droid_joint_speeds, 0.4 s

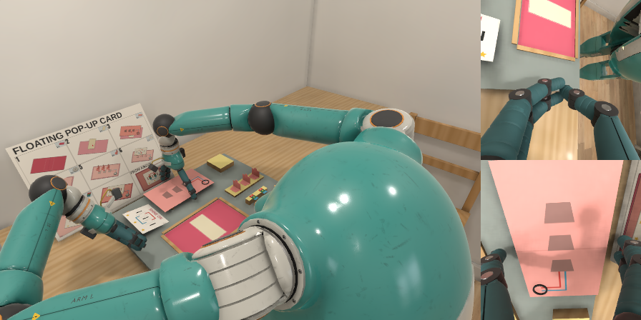R joints 95 16 -75 40 -94 85 -137, 590 -16 879, 0 -4 -100, 100 1 0, 126, tips 0 -84 141, 12 82 142, -12 81 142. L joints 56 66 -37 94 -65 97 -134, 398 230 946, -37 -50 -79, -91 1 42, 0, tips 0 7 145, 12 -3 146, -12 -3 146. Torso joints 472. Base. Camera -159 411 1528, 60 -58 -55, -71 -70 -3

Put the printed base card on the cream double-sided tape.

[-0.01, -0.01, -0.01, -0.01, -0.01, -0.02, 0.00, 0.00, 0.000, 0.006, 0.001, 0.000, -0.003, 0.001, 0.000, 0.001, -0.003, 0.00, 0.00, 0.00, 0.00, 0.00, 0.00, 0.00, 1.00, 0.000, 0.000, 0.000, 0.000, 0.000, 0.000, 0.000, 0.000, 0.000, 0.000, 0.000, 0.000, 0.000]
